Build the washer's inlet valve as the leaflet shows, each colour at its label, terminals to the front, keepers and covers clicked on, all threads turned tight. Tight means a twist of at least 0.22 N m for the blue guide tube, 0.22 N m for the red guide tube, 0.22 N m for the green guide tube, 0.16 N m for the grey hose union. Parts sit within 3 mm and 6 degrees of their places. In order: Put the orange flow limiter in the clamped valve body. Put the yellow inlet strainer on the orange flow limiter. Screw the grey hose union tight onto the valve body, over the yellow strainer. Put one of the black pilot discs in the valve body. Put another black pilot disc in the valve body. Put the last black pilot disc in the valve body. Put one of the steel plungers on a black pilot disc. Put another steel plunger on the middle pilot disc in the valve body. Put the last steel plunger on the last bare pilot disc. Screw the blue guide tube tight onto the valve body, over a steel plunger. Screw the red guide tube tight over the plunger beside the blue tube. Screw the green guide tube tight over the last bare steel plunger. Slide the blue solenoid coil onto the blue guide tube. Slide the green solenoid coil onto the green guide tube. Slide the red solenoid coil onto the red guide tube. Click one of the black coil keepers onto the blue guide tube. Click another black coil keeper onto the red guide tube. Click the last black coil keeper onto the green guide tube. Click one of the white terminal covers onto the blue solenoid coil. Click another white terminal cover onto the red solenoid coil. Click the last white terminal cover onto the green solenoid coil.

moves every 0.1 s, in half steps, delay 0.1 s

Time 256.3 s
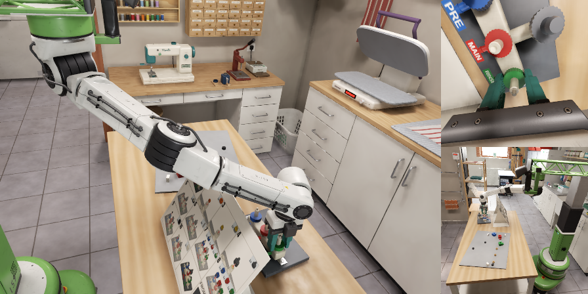C532 R558679403500600500598500519037e481591393

R500500500499618498500
R500500500499618498500
R501500502500618500500
R501500502500618500500
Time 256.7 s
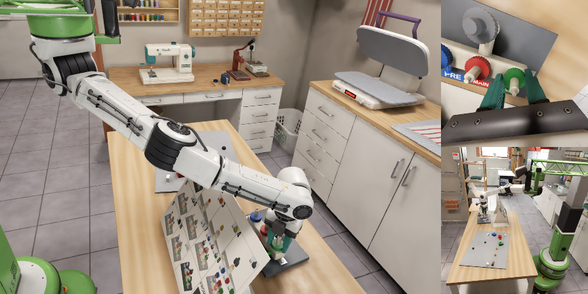C532 R558679403500600500577500436037e481591393

R501500502499618498500
R501500502499620498500e503490500
R500500500499620498500
R502500499499618498500
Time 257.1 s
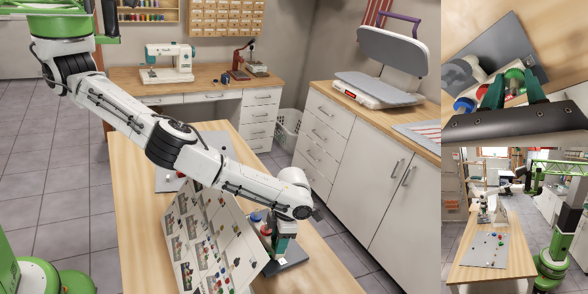C532 R558679403500600500498500400037e482590393

R502500499500618500500
R502500499500618500500
R502500499498618501500
R500500500498618501500
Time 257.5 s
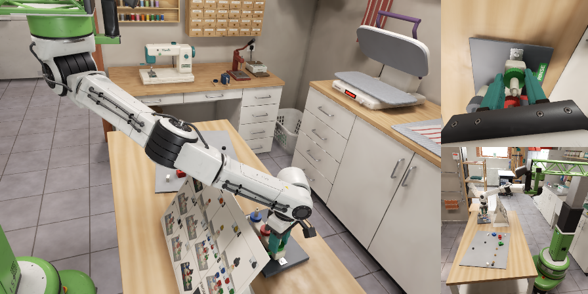C532 R558679403500600501429500430037e482589393

R500500500498620501500
R500500500498616501500
R500500500498596501500
R500500500500576500500
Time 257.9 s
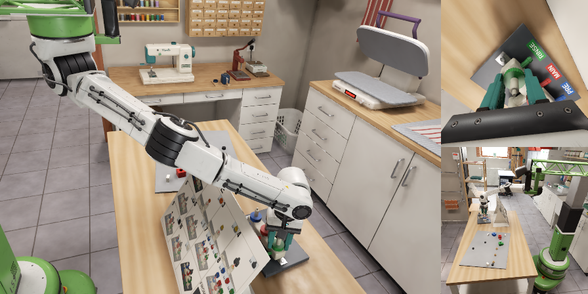C532 R558679403500600500402500519037e482588394

R500500500500560500500
R499500498500546500500
R500500500500528500500
hold
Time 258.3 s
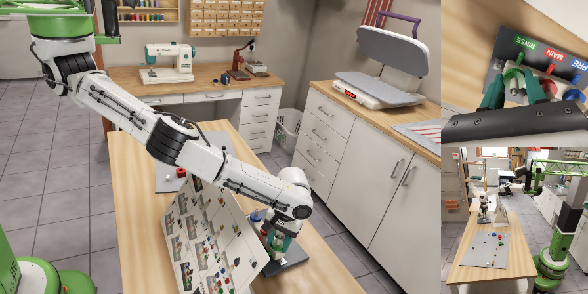C532 R558679403500600500416500554037e482588394

hold
R500500500500502500510
R500500500500502500509
hold
hold
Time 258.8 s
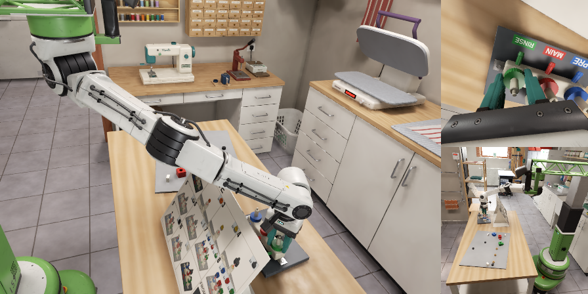C532 R558679403500600500417500556037e482588394

hold
hold
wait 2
R500498500500500500460
R500498500500500500460
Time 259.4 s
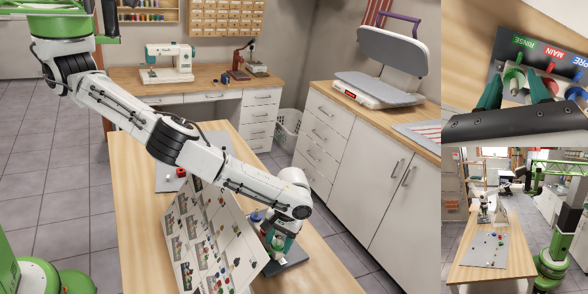C532 R558680403500600500418500557046e482588394

R500498500500500500462
hold
R500498500500508500500
R500498500500522500500
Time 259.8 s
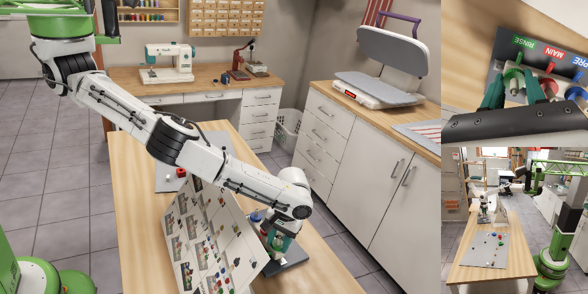C532 R558680403500600500418500557037e482588394

R500498500500534500500
R499500498500536500500
R499500498500528500500
hold
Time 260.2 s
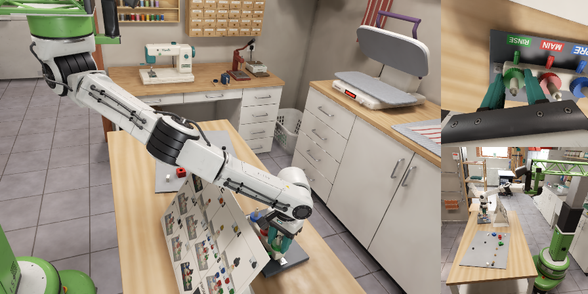C532 R558679403500600500430500572036e483588394

R499500498500508500500
hold
hold
R499500498500504500510
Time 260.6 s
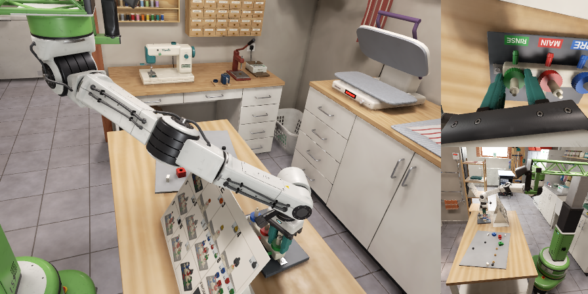C532 R558679403500600500434500575036e482588394

hold
R499500498500502500500
hold
hold
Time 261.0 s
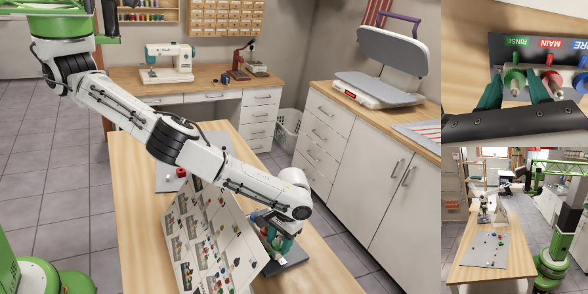C532 R558680403500600500435500576046e482588394

hold
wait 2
R501484502
R500464503
R497436503500494500500
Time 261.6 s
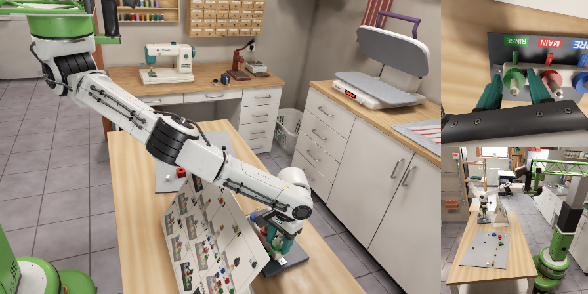C532 R558679403500600500435500576046e482587394

R494420508500484500503
R481434524500460500500
R469462540500436500500
R464484544501426502500
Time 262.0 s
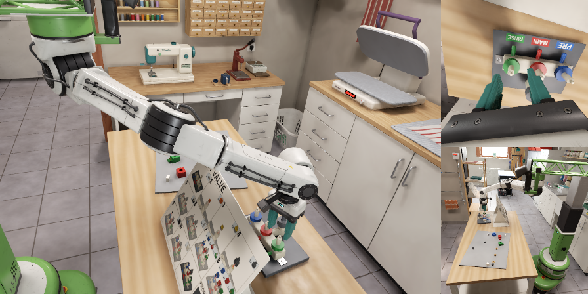C532 R556664406500600500424500565046e480576389

R465496546501424502500
R465502546500422500500
R464502547500422500500
R464502547500424500500
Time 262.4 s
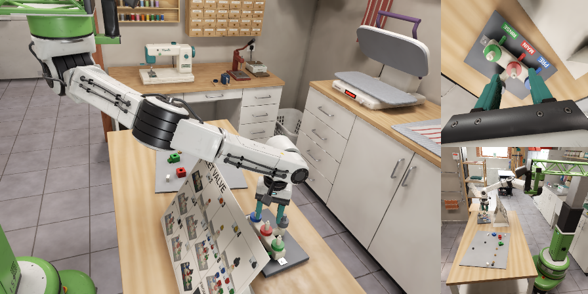C532 R548663415500600500401500513049e478573385

R465504546500424500500
R465504546501424502500
R464504544500424503500
R464504544500424500500
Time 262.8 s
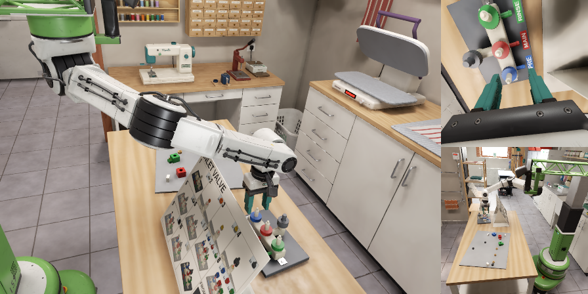C532 R541664425500600500410500457049e477571384

R465504546500424500500
R465502546500424500500
R464504547500422500500
R464504547500422500500
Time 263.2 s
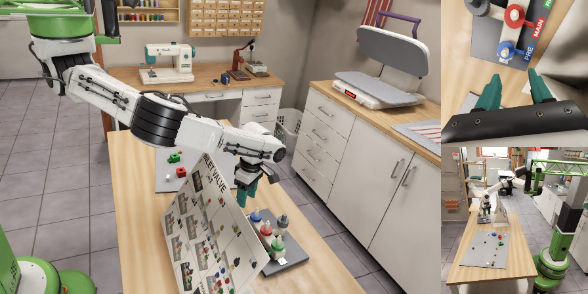C532 R533664435500600500448500414049e477571385

R465504546500424500500
R465502546501424502500
R464504544501424502500
R464504547500424500500
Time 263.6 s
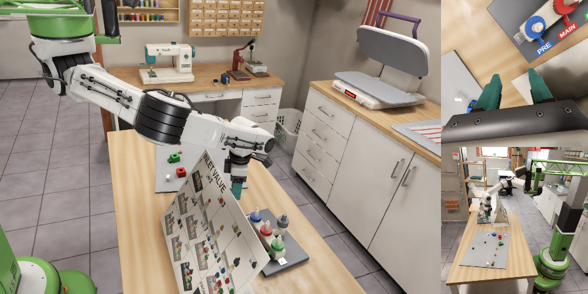C532 R525665445500600500504500400049e479570387

R464504547500424500500
R465502546500424500500
R464504544500424500500
R465504546500422500500
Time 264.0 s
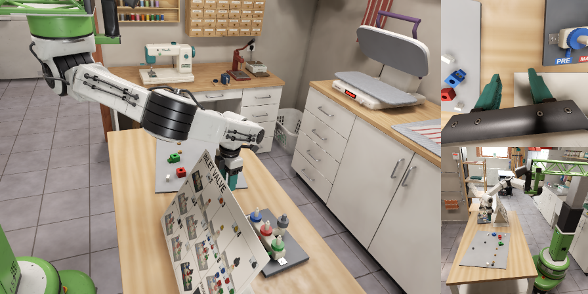C532 R518666455500600500558500419049e482570391

R465504546498422501500
R465504546500424500500
R463504545500424500500
R463504545501424502500
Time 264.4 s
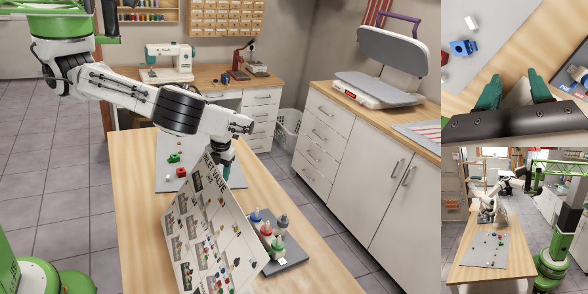C532 R510667465500600500594499465049e486570396

R465504546500424500500
R465504546500424500500
R464504547500424500500
R464508547500424500500
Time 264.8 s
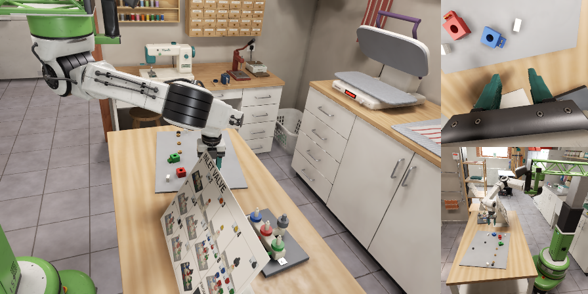C532 R502668475500600500598500522049e490570404

R465510546500424500500
R466516543500426503500
R469522540498432501500
R479526528500452500500
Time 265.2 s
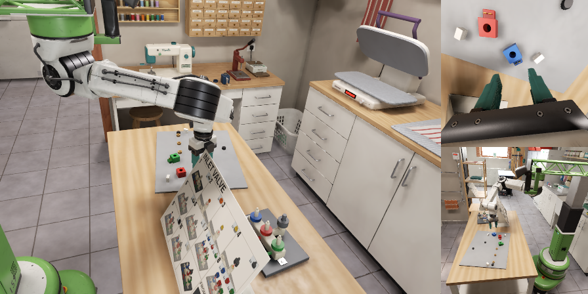C532 R495671485500600500570500571049e495571414

R487524516500474500500
R494516505500490500500
hold
hold
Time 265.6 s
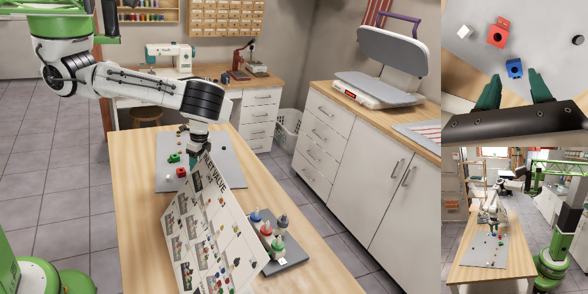C532 R491676489500600499550501586049e496574419

hold
hold
R500510500
R500524500
R498538501500498500500
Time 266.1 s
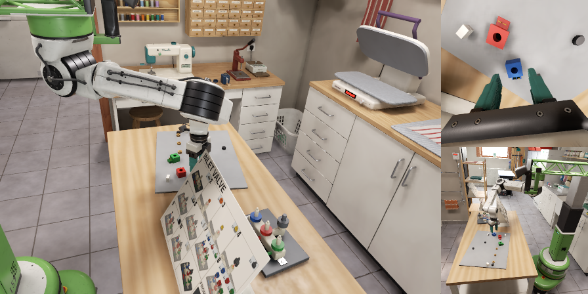C532 R491677489500600500551500586049e496575420

R497544500
R497538500
R500526500
R500514500
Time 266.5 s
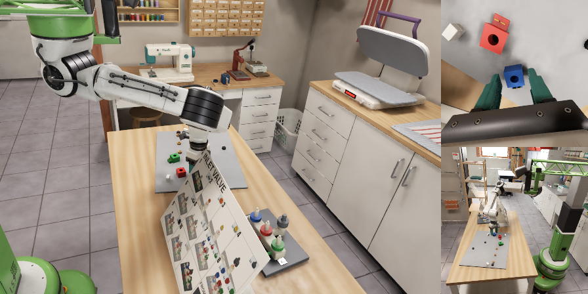C532 R491685490500600500550500587049e496581421

R500504500
hold
R500498500500500500460
R500498500500500500460
R500498500500500500460
hold
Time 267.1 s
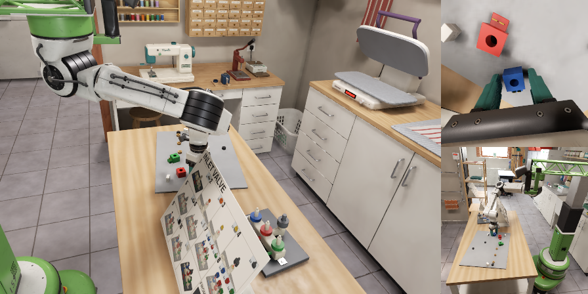C532 R491687490500600500550500587049e496582422

hold
R500500500500500500460
hold
hold
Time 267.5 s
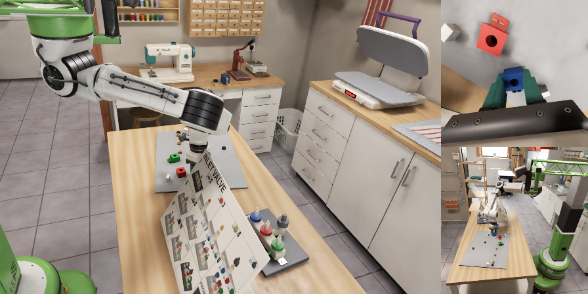C532 R491687490500600500550500587032e496582422

hold
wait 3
R500486500
R500470500
R499442498
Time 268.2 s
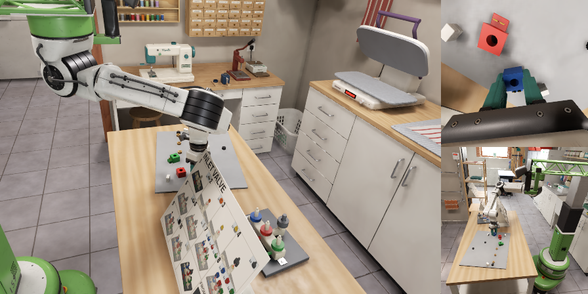C532 R491685490500600500550500587031e496581422

R502420496500504500500e496452477
R519416479500522500500e489450457
R536426459500544500500
R550448444501560502500
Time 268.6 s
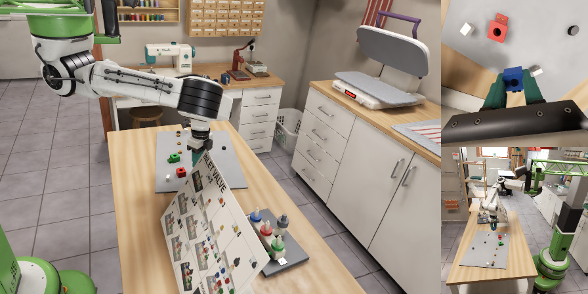C532 R494669486500600500560500580031e495571416

R557472435501568502500
R562486431500572500500
R562492431499572498500
R562494431499572498500
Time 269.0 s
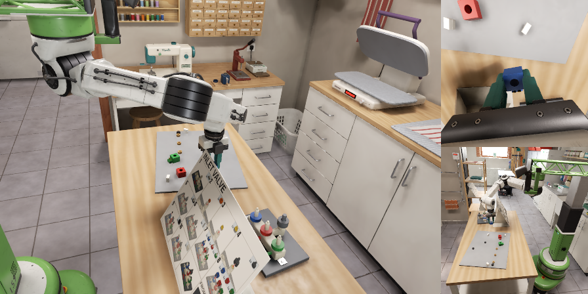C532 R507663472500600500592500540031e489566403

R561492429500572500500
R561492429500572500500
R562494431499572498500
R562494431499572498500
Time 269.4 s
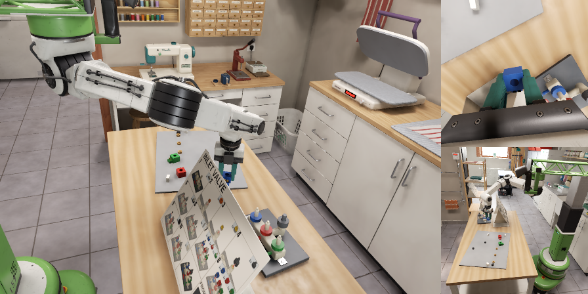C532 R520662457500600500599500486031e484566394

R561492429500572500500
R561492429500572500500
R560494432499572498500
R559500436499568498500
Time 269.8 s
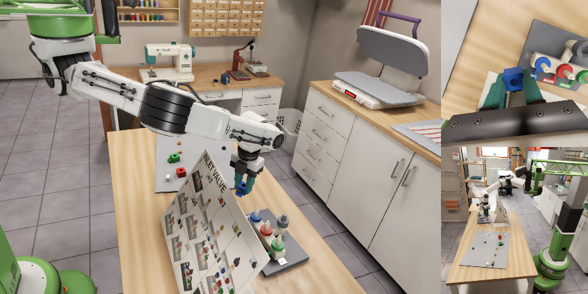C532 R532661444499600500581501442031e481566389

R553508442500562497500
R536516459502542499500
R519518476500522500500
R506512492
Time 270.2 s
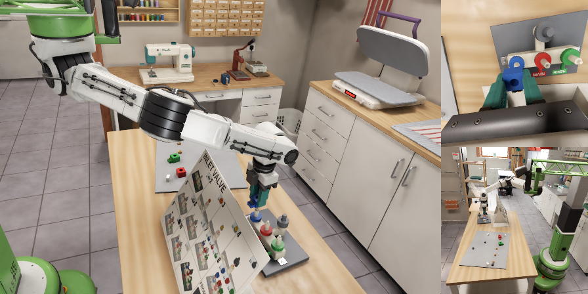C532 R543662432500600500549500413031e481570389

R502502499499502498500
hold
hold
R500512500
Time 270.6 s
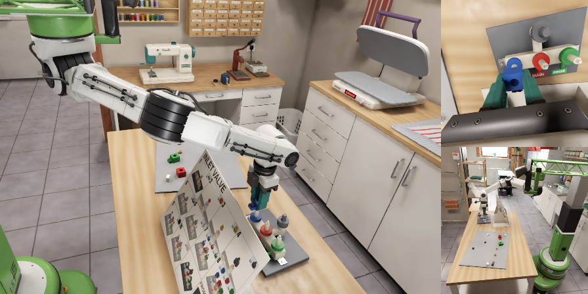C532 R544664431500600500545500411031e481571389

R500524500
R498532501
R500534500
R500532500
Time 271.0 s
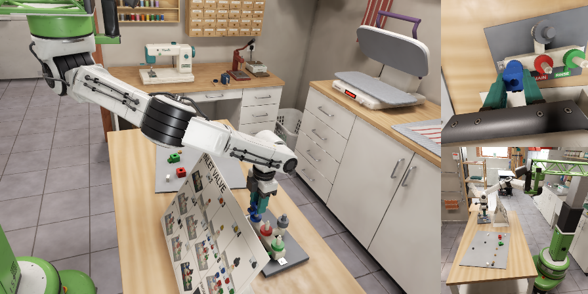C532 R544669431500600500545500411031e481574390

R498526501
R498514501
R500504500
hold
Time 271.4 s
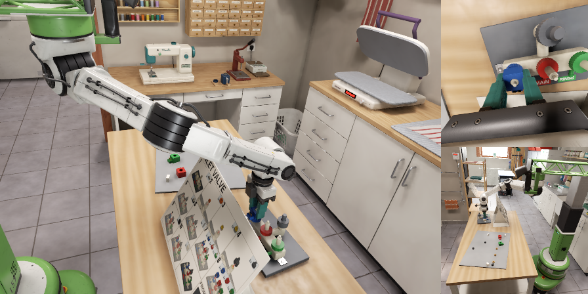C532 R544674431500600500545500411031e482577391

hold
R500500500500500500511
hold
hold
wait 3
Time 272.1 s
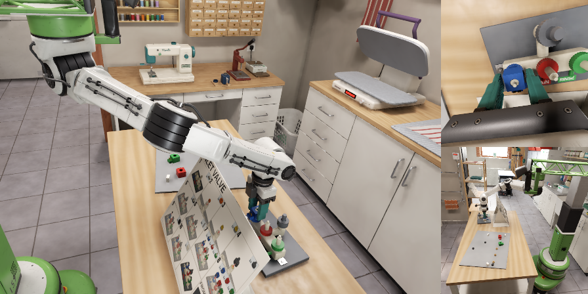C532 R544674431500600500545500411042e482577391

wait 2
R499484498
R498468501500500500506
R488450513
R474442531
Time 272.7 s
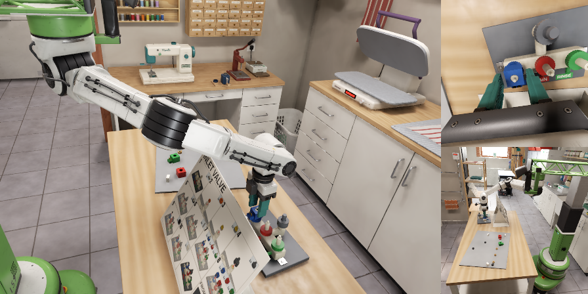C532 R543670431500600500545500411042e482575390

R454458550500498500500
R438482569500496500500
R430500578500496503500
R430504578500496503500
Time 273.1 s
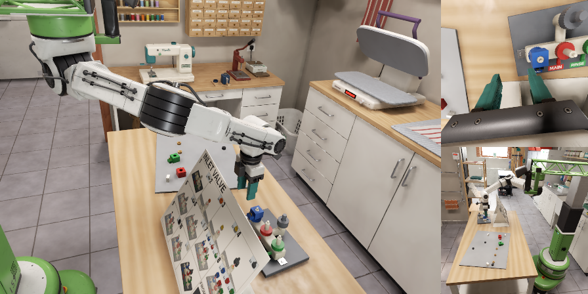C532 R532662443501600500547500412048e481567390

R429508580500496500500
R429506577500496500500
R430506578500496500500
R430506578501496502500
